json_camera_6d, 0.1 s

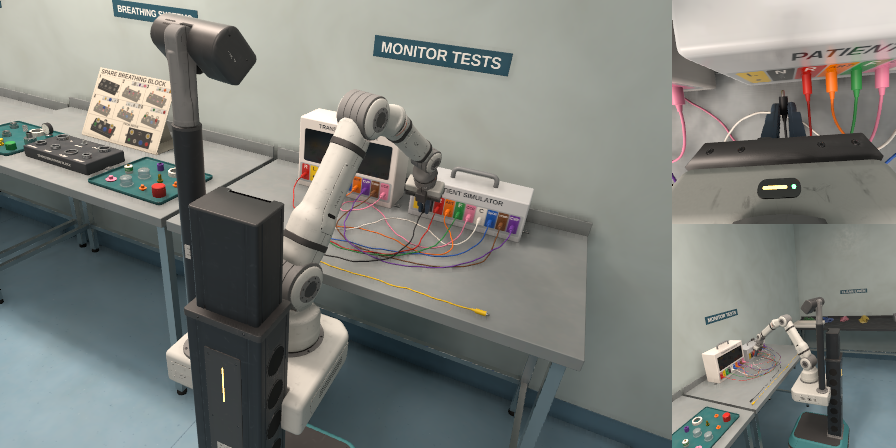R 285 -49 1565, 11 63 77, 90 27 -35, 11. Base. Camera 1557, 7 -88 -47
{"arm": {"position": [0.285, -0.049, 1.565], "rotation": [0.424, -0.731, 0.535, 0.899, 0.265, -0.350], "gripper": 0.011}, "base": [0.000, 0.000, 0.000]}

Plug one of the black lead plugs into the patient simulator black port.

{"arm": {"position": [0.287, -0.050, 1.567], "rotation": [0.424, -0.731, 0.535, 0.898, 0.265, -0.350], "gripper": 0.000}, "base": [0.000, 0.000, 0.000]}
